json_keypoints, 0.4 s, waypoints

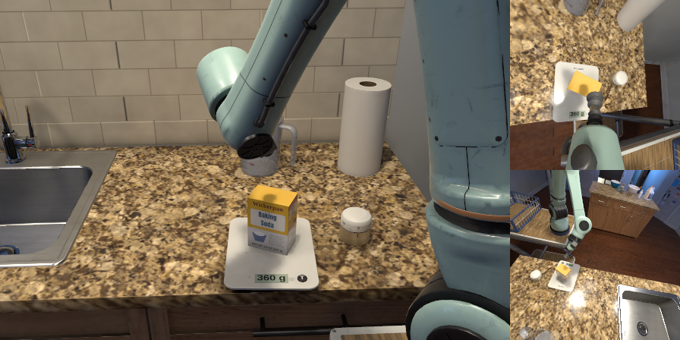R 441 -473 234, -30 -55 -78, -87 -17 46, 40. Camera 495 258 588, -4 -88 -47, -100 5 0
{"arm": {"points": [477.5, -406.6, 326.8, 467.6, -468.1, 219.9, 415.2, -478.2, 247.4]}}

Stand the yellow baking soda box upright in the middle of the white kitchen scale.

{"arm": {"points": [482.4, -399.6, 326.4, 469.1, -466.1, 222.9, 417.5, -474.5, 252.3]}}
